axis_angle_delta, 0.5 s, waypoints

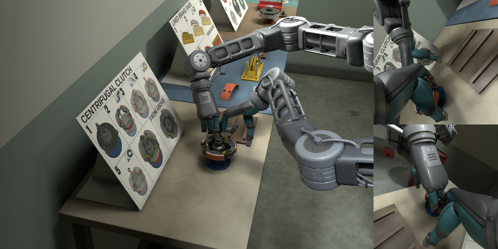R 497 -293 60, -12 2 -99, -8 100 3, 59, tips 15 -4 125, 15 96 125, 6 44 74, -10 40 66. L 440 -252 62, 14 27 -95, -89 45 0, 56, tips 15 2 124, 15 -95 125, 6 -43 74, -10 -40 66. Base. Camera 656 793 802, -6 -84 -55, -100 7 1

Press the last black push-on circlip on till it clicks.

right position: 0.0 0.0 -0.2; rotation: -0.99 0.13 -0.05 0.2; gripper: 6.0; thumb: 0.0 0.0 -0.1; index: 0.0 0.3 0.0; middle: 0.0 0.0 0.1; ring: 0.0 0.0 0.0
left position: 0.2 0.5 0.0; rotation: 0.23 -0.29 0.93 1.1; gripper: 5.3; thumb: 0.0 0.0 0.0; index: -0.5 0.5 0.0; middle: 0.0 0.0 0.0; ring: 0.0 0.0 0.0
base: 0.0 0.0 0.0
